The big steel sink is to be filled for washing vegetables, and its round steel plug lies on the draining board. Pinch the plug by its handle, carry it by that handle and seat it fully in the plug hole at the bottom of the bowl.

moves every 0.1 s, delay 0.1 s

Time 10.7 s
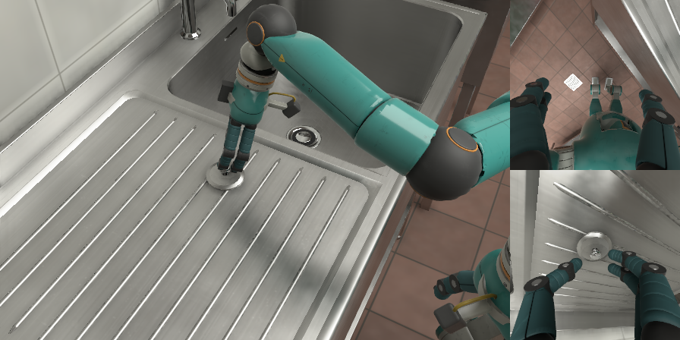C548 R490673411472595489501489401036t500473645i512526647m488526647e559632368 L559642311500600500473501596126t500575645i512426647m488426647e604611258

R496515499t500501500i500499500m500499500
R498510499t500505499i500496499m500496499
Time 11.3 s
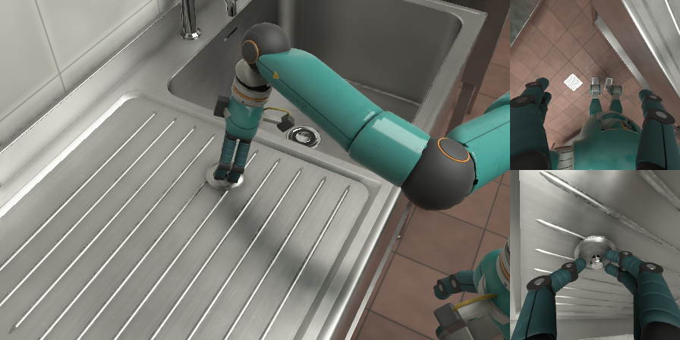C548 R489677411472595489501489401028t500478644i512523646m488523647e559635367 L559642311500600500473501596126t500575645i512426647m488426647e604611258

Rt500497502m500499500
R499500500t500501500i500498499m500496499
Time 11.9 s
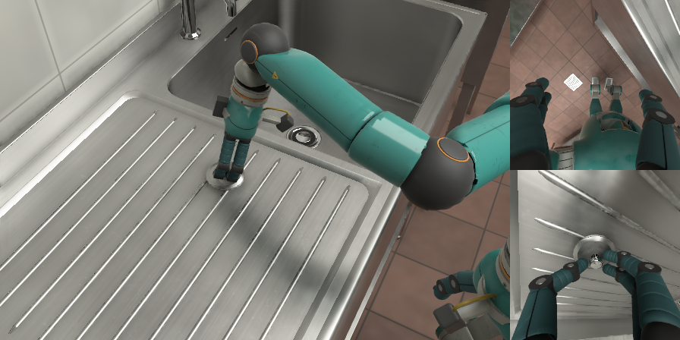C548 R489677411472595489501489401015t500484643i512517645m488516645e559635367 L559642311500600500473501596126t500575645i512426647m488426647e604611258

Rt500505499i500495499m500496499
Rm500496499
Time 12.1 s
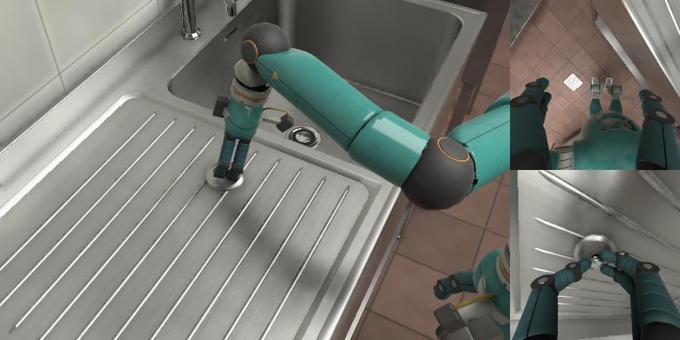C548 R489677411472595489501489401013t500485643i512516645m488515645e559635367 L559642311500600500473501596126t500575645i512426647m488426647e604611258

R500499500t500505499i500495499m500496499
R501493502m500495499
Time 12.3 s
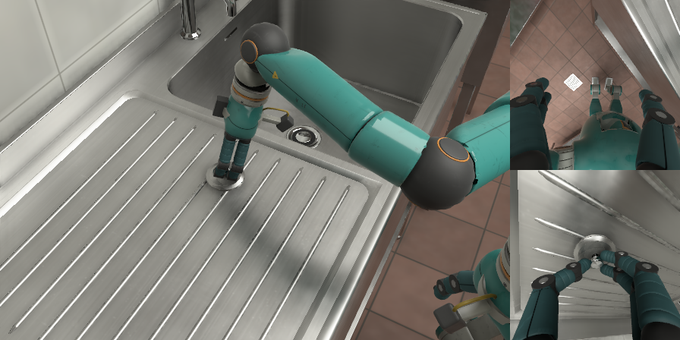C548 R489677411472595489501489401012t500486643i512516645m488515645e559635367 L559642311500600500473501596126t500575645i512426647m488426647e604611258

R502486505t500506498
R504478509i500495499e501484507
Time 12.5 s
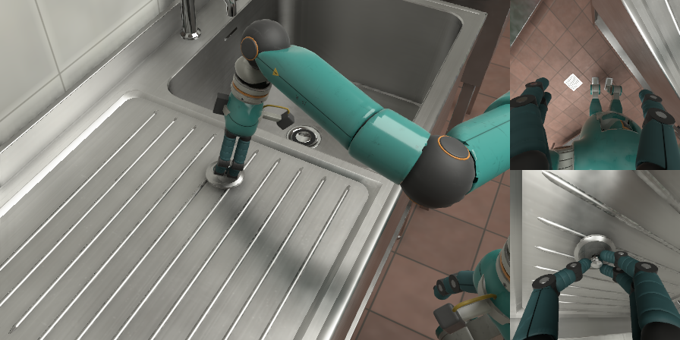C548 R489674411472595489501489401012t500486643i512515645m488514645e559633368 L559642311500600500473501596126t500575645i512426647m488426647e604611258

R507473514
R512473524m500495499
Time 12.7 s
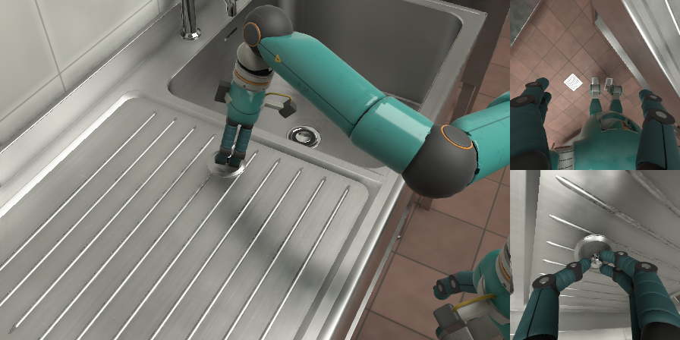C548 R491668414472595489501489401012t500486643i512515645m488514645e559629370 L559642311500600500473501596126t500575645i512426647m488426647e604611258

R516476535t500507498i500494499
R519484543
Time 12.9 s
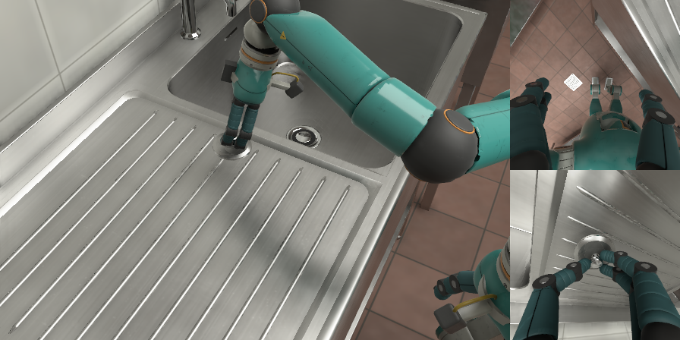C548 R494663422472595489501489401012t500486643i512515645m488514646e558625374 L559642311500600500473500596126t500575645i512426647m488426647e604611258

R521492547
R522496548t500508498i500493498m500494498
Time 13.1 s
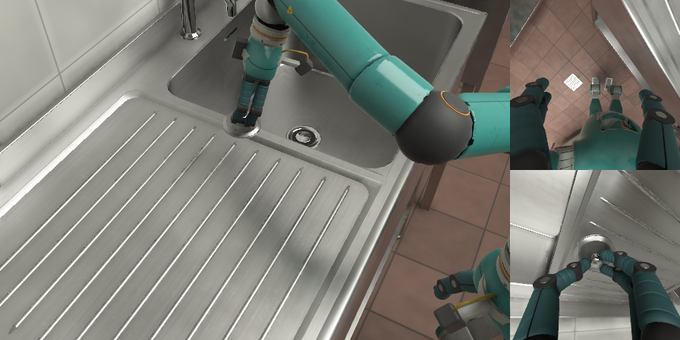C548 R499661432472595489501488401012t500486644i512515646m488514646e556622379 L559642311500600500473500596126t500575645i512426647m488426647e604611258

R523499547501500500500e492487525
R523503548e492488527
